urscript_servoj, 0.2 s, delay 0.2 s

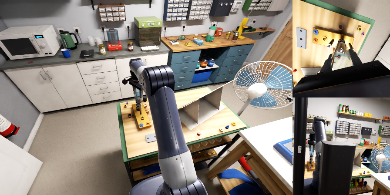R joints -2 53 49 0 78 59, 655 25 198, 0 0 -100, 84 55 0, 50. Torso joints 578. Base. Camera 22 133 759, 71 -19 -68, -25 -97 0
servoj([-0.0419, 0.9303, 0.8607, -0.0015, 1.3530, 1.0338])
rq_move(138)
set_torso([0.578])
set_base([0.000, 0.000, 0.0000])

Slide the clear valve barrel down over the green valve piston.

servoj([-0.0401, 0.9494, 0.8752, -0.0014, 1.3202, 1.0321])
rq_move(161)
set_base([0.000, 0.000, 0.0001])
